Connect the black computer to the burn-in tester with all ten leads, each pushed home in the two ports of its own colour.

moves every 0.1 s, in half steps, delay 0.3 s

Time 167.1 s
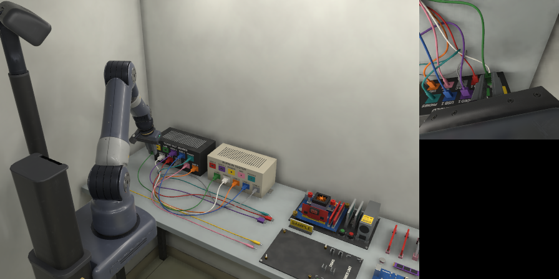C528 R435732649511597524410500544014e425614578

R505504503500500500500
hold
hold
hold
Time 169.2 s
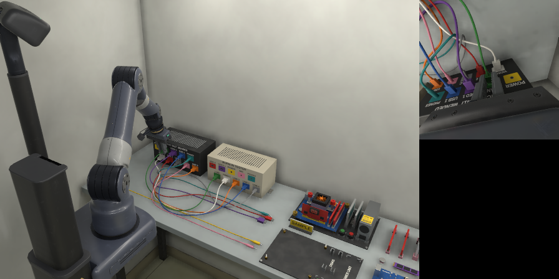C528 R443735655513597520416500554014e428619583

R498498496
R499498494
hold
hold
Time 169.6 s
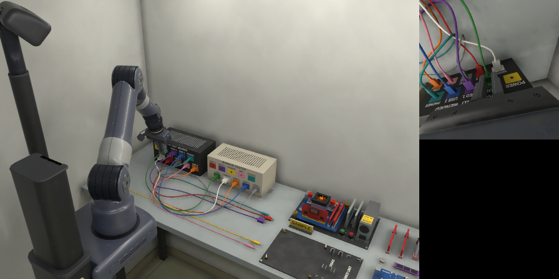C528 R443735655514597521416500554014e428619583

R499498494500500500510
R499498494500500500508
R499498497
hold
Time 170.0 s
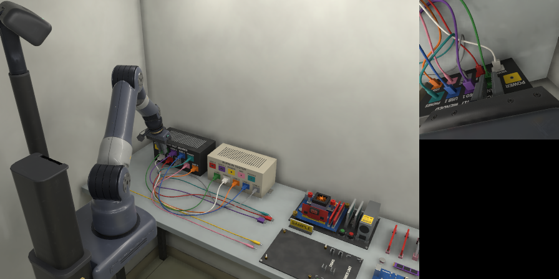C528 R443735655514597522416500554018e427618583

R498490496
R497476491
R489464483500492500500
R476458475500476500500
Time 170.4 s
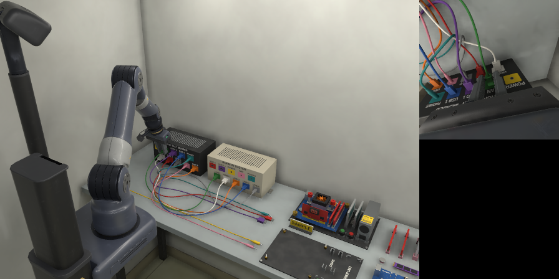C528 R442734655514597522416500554022e427618582

R463464469500466500500
R456478464500462500500
R451490461500462500495
R449496462500462500500
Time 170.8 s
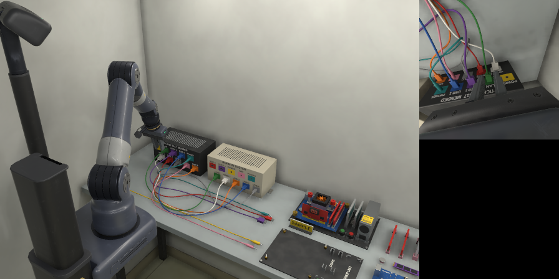C528 R437727650511597524409500541022e425611575

R447498461499462502500
R449500462499464502500
R449500462500464500500
R449500462500462500500
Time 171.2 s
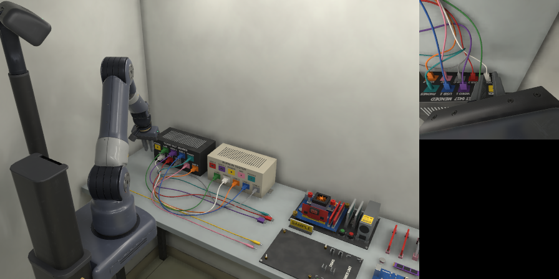C528 R426726642504597526401500513017e422606570

R448498463500462500500
R449498462499464502500
R449498462499464502500
R449500462500462500500
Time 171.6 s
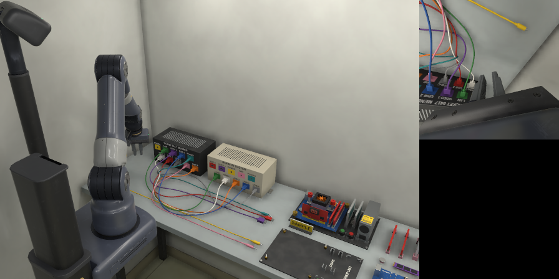C528 R415726634497597526401501484017e418603565

R448504463500462500500
R448508463499462502500
R451518465499464502500
R454528472500464500500
